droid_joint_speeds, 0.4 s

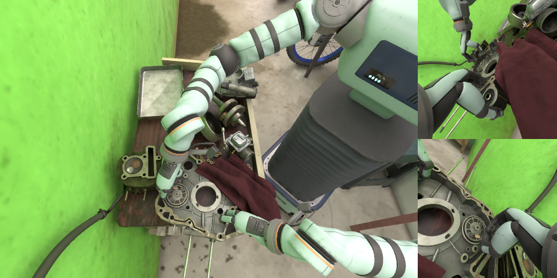R joints 61 45 -28 79 -156 85 173, 673 -239 63, -4 -1 -100, 97 22 -4, 1, tips 15 30 89, 15 49 91, 5 37 62. L joints 74 25 -49 72 87 -61 0, 614 -56 50, 7 -15 -99, -41 89 -17, 52, tips 13 -7 104, 18 -72 105, 4 -72 105. Torso joints 159. Camera 723 -62 627, -34 -33 -88, -72 70 1

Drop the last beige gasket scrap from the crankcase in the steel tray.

[-0.03, -0.02, 0.00, -0.02, -0.01, -0.04, 0.00, 0.98, 0.000, -0.003, 0.003, 0.000, 0.004, 0.004, 0.000, 0.001, 0.003, 0.00, 0.00, 0.00, 0.00, 0.00, 0.00, 0.00, 0.54, 0.000, 0.000, 0.000, 0.000, 0.000, 0.000, 0.000, 0.000, 0.000, 0.000]
